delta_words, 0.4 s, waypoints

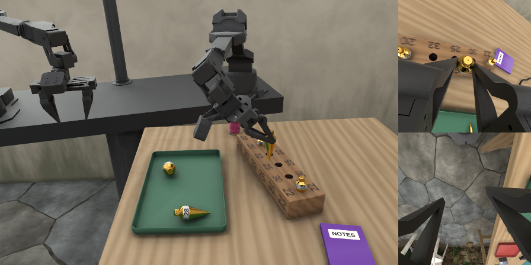R -348 322 745, -2 100 -3, 98 2 18, 66. L 138 333 612, 66 75 -11, 5 -19 -98, 24. Camera 458, -2 45 89, 100 5 0

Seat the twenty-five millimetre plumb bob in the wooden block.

L right 23 up 1 away 6 tipaway 10 cw 6 tipright 4 close 10
